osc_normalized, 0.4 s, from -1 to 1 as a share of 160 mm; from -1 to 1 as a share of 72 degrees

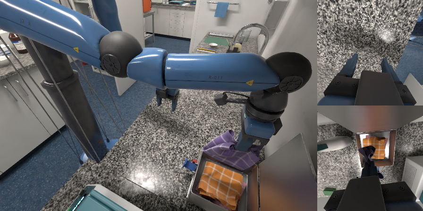R 745 -124 225, 5 0 -100, 2 -100 1, 4. L 445 97 91, 2 0 -100, -99 13 -1, 71. Base. Camera 614 -431 580, -28 70 -66, 93 38 1

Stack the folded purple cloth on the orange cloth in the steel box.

[0.071, 0.036, -0.036, 0.001, -0.105, -0.060, 1.00, 0.000, 0.000, 0.000, 0.000, 0.000, 0.000, -0.51, 0.000, 0.000, 0.000]
